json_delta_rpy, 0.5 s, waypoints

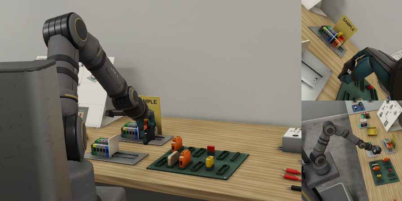R 585 -57 81, 25 -5 -97, 93 -25 25, 37, tips 13 5 105, 13 71 106, 5 37 54. Base. Camera -842 -444 555, 94 25 -24, 24 -97 -7

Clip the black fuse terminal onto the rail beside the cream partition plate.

{"arm": {"position": {"x": -11.5, "y": 106.3, "z": -28.0}, "rotation": {"roll": 0.0, "pitch": 0.5, "yaw": 0.5}, "grip": 0.27, "thumb": {"thumb_x": 1.1, "thumb_y": 20.6, "thumb_z": -2.0}, "index": {"index_x": 1.4, "index_y": -18.6, "index_z": -2.0}, "middle": {"middle_x": 0.0, "middle_y": 0.8, "middle_z": -1.3}}, "base": {"forward": 0.0, "left": 0.1, "turn_left": 0.0}}
